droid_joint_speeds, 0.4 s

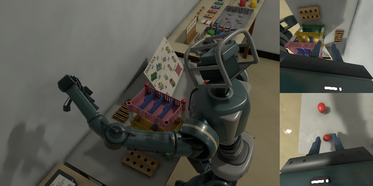R joints 55 75 -85 38 -62 86 -156, 300 -645 52, -14 36 -92, 93 37 0, 40. L joints 109 35 -87 52 -63 109 -82, 548 245 418, -12 -35 -93, 95 -32 0, 34. Torso joints 362. Base. Camera -150 789 1291, 43 -57 -70, -85 -52 -10

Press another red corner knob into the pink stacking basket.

[-0.07, -0.09, 0.00, -0.14, 0.04, -0.02, -0.08, 0.64, 0.00, 0.00, 0.00, -0.01, 0.00, 0.00, 0.00, 0.69, 0.000, 0.000, 0.000, 0.000]
